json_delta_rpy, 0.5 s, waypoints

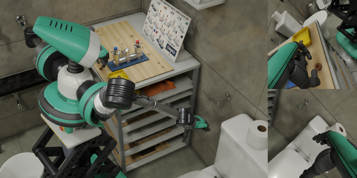R 362 -468 931, 0 0 -100, 100 0 0, 96, tips 15 -12 123, 21 106 124, 4 106 125, -13 107 122, -28 104 102. L 375 304 876, 1 -1 -100, 4 100 -1, 17, tips 17 -24 106, 17 -70 108, 6 -44 74, -10 -40 66, -21 -39 60. Base. Camera -407 -1041 2045, 45 59 -67, 77 -63 -4

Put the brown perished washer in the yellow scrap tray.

{"right": {"position": {"x": 0.0, "y": 0.0, "z": -0.1}}, "left": {"position": {"x": 0.7, "y": -0.6, "z": -32.7}, "rotation": {"roll": 0.0, "pitch": 0.0, "yaw": 0.1}, "thumb": {"thumb_x": -0.1, "thumb_y": 0.1, "thumb_z": 0.0}, "middle": {"middle_x": 0.0, "middle_y": 0.0, "middle_z": -0.6}, "ring": {"ring_x": -0.1, "ring_y": -0.2, "ring_z": -0.6}, "little": {"little_x": 0.9, "little_y": -0.3, "little_z": 0.2}}}
